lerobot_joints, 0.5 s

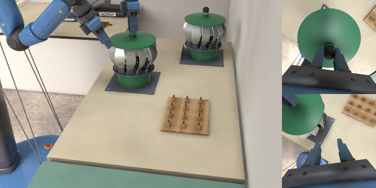R joints 21 9 123 22 -109 146, 512 -298 259, 46 21 -86, 42 -91 0, 46. L joints -33 56 46 0 -102 -136, 615 -136 254, 0 0 -100, 18 -98 0, 29. Torso joints 803. Base. Camera 604 -1564 750, 3 87 -50, 100 -4 -1
{"right_j1.pos": 21.3, "right_j2.pos": 9.3, "right_j3.pos": 123.2, "right_j4.pos": 22.5, "right_j5.pos": -109.1, "right_j6.pos": 145.8, "right_grip.pos": 49, "left_j1.pos": -33.3, "left_j2.pos": 56.3, "left_j3.pos": 46.1, "left_j4.pos": 0.1, "left_j5.pos": -102.3, "left_j6.pos": -136.3, "left_grip.pos": 31, "t1.pos": 802.7, "forward.pos": 0.0, "left.pos": 0.0, "turn_left.pos": 0.0}

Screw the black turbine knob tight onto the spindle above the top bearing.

{"right_j1.pos": 21.3, "right_j2.pos": 9.3, "right_j3.pos": 123.2, "right_j4.pos": 22.5, "right_j5.pos": -109.1, "right_j6.pos": 145.7, "right_grip.pos": 49, "left_j1.pos": -33.2, "left_j2.pos": 56.3, "left_j3.pos": 46.1, "left_j4.pos": 0.0, "left_j5.pos": -102.4, "left_j6.pos": -146.2, "left_grip.pos": 47, "t1.pos": 802.7, "forward.pos": -0.1, "left.pos": 0.1, "turn_left.pos": 0.0}
